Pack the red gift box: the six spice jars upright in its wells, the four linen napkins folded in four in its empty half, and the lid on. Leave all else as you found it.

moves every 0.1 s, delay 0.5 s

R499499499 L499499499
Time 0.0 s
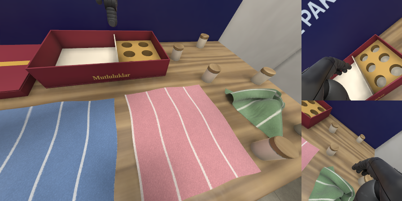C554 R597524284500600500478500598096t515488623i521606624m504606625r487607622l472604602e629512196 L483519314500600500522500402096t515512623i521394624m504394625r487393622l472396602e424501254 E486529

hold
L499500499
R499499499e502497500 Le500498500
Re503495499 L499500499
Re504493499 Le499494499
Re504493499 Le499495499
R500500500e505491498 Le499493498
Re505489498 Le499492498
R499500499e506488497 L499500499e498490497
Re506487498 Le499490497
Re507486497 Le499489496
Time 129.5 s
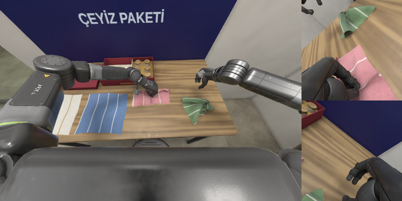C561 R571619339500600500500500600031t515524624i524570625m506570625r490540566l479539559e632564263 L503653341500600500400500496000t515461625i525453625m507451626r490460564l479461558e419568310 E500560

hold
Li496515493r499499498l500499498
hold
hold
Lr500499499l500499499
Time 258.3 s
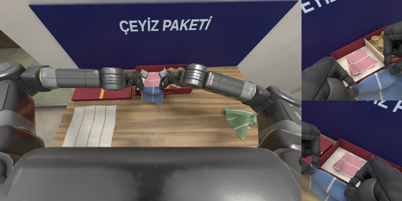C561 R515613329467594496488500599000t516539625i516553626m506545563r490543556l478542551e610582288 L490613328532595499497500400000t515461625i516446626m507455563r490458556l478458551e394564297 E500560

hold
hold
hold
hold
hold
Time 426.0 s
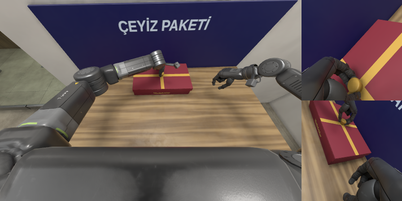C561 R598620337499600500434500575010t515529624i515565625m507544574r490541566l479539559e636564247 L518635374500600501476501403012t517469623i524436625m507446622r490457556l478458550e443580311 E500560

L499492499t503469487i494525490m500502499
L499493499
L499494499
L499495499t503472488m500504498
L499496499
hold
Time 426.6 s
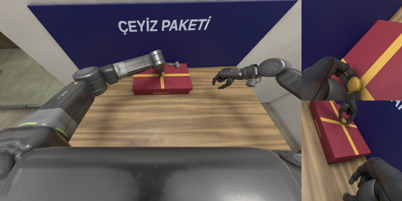C561 R598620337499600500434500575010t515529624i515565625m507544574r490541566l479539559e636563247 L518633374500600501476501403010t517468623i526435625m506449622r490457556l478458550e442580311 E500560

hold
L499498500
Lt502473488i501527489m500503498
hold
L499498499
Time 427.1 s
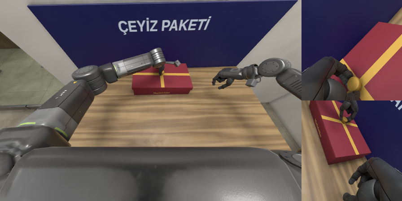C561 R598620337499600500434500575010t515529624i515565625m507544574r490541566l479539559e636563247 L518632374500600501476501403010t517466623i519434625m506448623r490457556l478458550e442579311 E500560

Lt501473488m500502499
L499499499
L499501499
L499503499
L500504499500501500500t500473489
L500505499t499474489m500500501
L500504499
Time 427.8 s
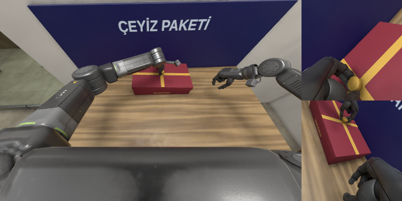C561 R598620337499600500434500575010t515529624i515565625m507544574r490541566l479539559e636563247 L518631374500600501476500403009t517466623i521434626m506449622r490457556l478458550e442579311 E500560

L500504499
L500503499i499526489m500502498
L500503499i499525490
L500504499i499523492
L501504497t502472489i496524492m499509495
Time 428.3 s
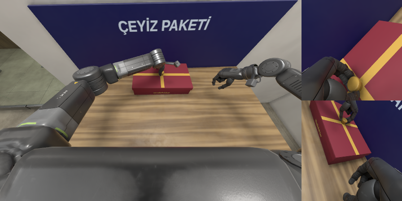C561 R598620337499600500434500575010t515529624i515565625m507544574r490541566l479539559e636564247 L518633374500600501476501403010t516466623i521434626m506449623r490457556l478458550e442580311 E500560

L501505497
L501506497t503472488i496522492m500506497
L501508497t504471487i496522491m501501499
L501509497
L501510497
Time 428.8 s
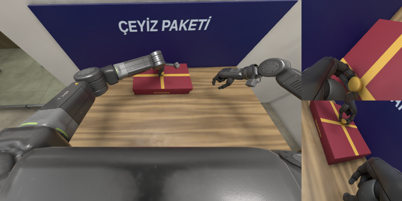C561 R598620337499600500434500575010t515529624i515565625m507544574r490541566l479539559e636564247 L518635375500600502477502403008t513466623i524436625m506450622r490457556l478458550e443581311 E500560

hold
Lt506470486i496521493m500504497
hold
hold
L501508497
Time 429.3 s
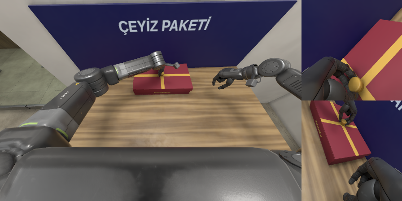C561 R598620337499600500434500575010t515529624i515565625m507544574r490541566l479539559e636564247 L519635375501600503477503403005t512466623i524437625m505454620r490457556l478458550e443581311 E500560

L501507497
L501505498
L501503498
L501501498
L501500498
L501499498
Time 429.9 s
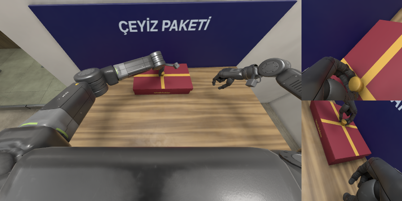C561 R598620337499600500434500575010t515529624i515565625m507544574r490541566l479539559e636564247 L519635375501600503476503403005t513465623i524436626m506454620r490457556l478458550e443581311 E500560

L500498498
hold
L500498499
hold
Lt507469486i497523492m499506497
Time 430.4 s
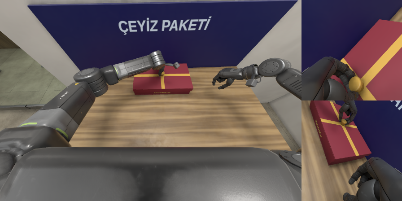C561 R598620337499600500434500575010t515529624i515565625m507544574r490541566l479539559e636564247 L518635375501600502476502403005t513465623i524436626m506453620r490457556l478458550e443581311 E500560

hold
L501499498t504484495i498512497m500503499
Lt500501500i499500500m500499500
Lt500501500i499499500m500498500
Lt500501500i499498500m500497500
Lt501502499i499498499m501497500
